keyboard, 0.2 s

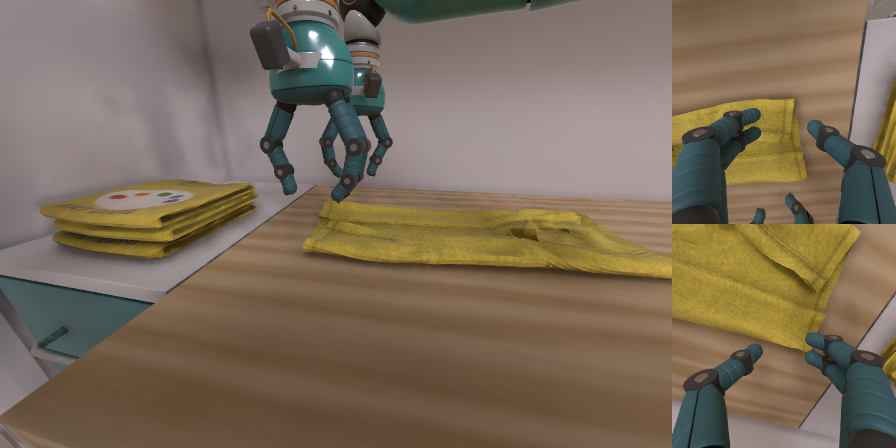R 34 58 414, -2 100 -2, -97 -2 -22, 47, tips 0 -33 145, 12 31 146, -12 31 146. L -25 57 268, 1 100 -1, -94 1 35, 51, tips 0 35 146, 12 -34 147, -12 -34 147. Base. Head 0 22. Camera 151, 0 38 93, 100 0 0

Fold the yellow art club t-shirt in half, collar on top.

R> a8 w1 e7 L> d4 f1 w2 q5 x1
